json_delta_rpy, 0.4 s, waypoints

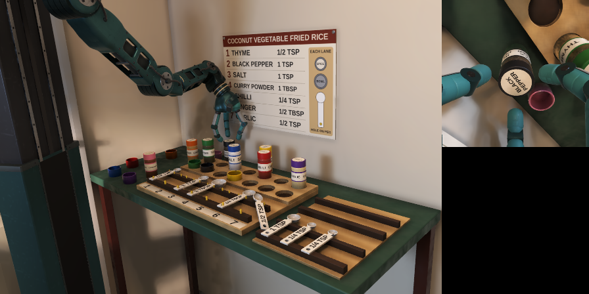R 294 483 111, 0 0 -100, -99 13 0, 56, tips 0 -36 152, 31 18 153, -31 18 152. Base. Camera 703 -850 479, -30 91 -28, 95 29 -7

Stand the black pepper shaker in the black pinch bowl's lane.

{"arm": {"position": {"x": -1.4, "y": 0.6, "z": -22.6}, "grip": 0.27, "thumb": {"thumb_x": 0.0, "thumb_y": 7.3, "thumb_z": 0.0}, "index": {"index_x": -8.5, "index_y": -5.0, "index_z": -0.6}, "middle": {"middle_x": 6.8, "middle_y": -3.6, "middle_z": 0.0}}, "base": {"forward": 0.0, "left": 0.0, "turn_left": 0.1}}
